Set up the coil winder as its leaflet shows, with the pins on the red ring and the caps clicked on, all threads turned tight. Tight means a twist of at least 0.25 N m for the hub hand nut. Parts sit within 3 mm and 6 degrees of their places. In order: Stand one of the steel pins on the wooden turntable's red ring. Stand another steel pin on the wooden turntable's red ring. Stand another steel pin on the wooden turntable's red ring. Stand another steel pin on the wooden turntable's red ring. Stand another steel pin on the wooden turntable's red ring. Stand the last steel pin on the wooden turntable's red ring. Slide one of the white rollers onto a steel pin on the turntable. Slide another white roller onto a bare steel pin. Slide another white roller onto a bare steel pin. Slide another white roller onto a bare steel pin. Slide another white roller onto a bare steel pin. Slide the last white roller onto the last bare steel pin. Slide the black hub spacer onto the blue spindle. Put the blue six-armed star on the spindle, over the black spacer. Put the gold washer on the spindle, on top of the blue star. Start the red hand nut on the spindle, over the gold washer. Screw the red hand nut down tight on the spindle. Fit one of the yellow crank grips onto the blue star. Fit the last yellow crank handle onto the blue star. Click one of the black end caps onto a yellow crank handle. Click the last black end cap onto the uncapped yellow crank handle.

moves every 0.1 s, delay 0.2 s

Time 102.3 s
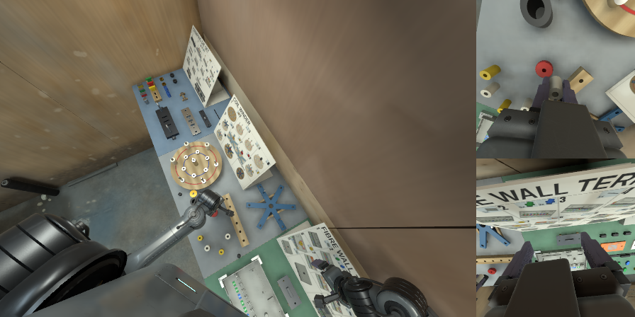C568 R582688212500600500552500415094e623586158 L476722280500600500562500578025e415645217 E529568

L498484550
L498484550
L497484550
L497484549
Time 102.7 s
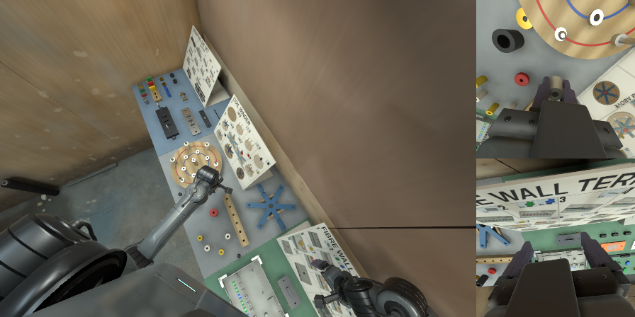C568 R582688212500600500552500415094e623586158 L475715302500600500562500578025e427649227 E529568

L498486549
L498489547
L498493537
L499497524
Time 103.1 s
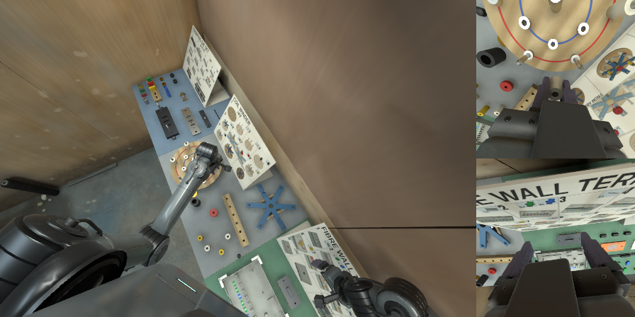C568 R582688212500600500552500415094e623586158 L474709324500600500562500578025e436651242 E529568

L499500511
L500500504
hold
hold
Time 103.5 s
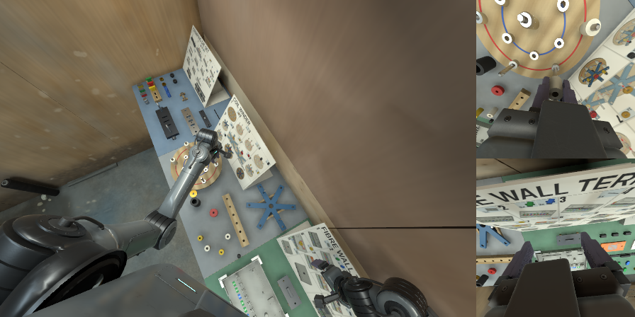C568 R582688212500600500552500415094e623586158 L473707336500600500562500578025e440650252 E529568

L500500498
L500501497
L500506498
L500510499
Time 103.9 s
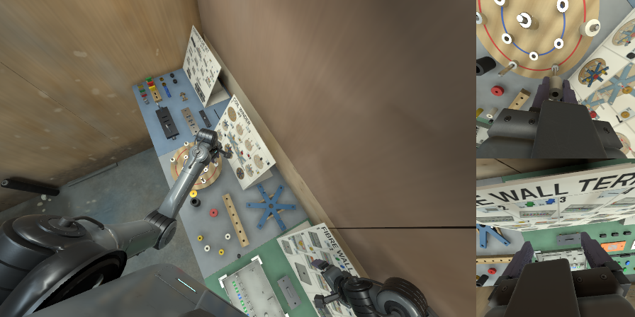C568 R582688212500600500552500415094e623586158 L473707336500600500562500578025e440650252 E529568

L500514500
L500517500
L500524500
L500529500
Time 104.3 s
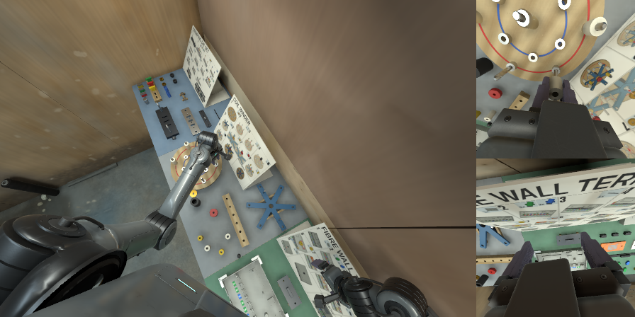C568 R582688212500600500552500415094e623586158 L473712335500600500562500578025e440650251 E529568

L500524500
L500516501
L500508500
L500502500
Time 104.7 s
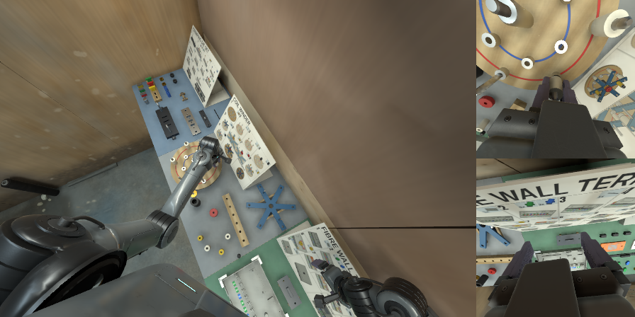C568 R582687212500600500552500415094e623586158 L473723335500600500562500578025e441650252 E529568

hold
hold
hold
L500501500500500500517
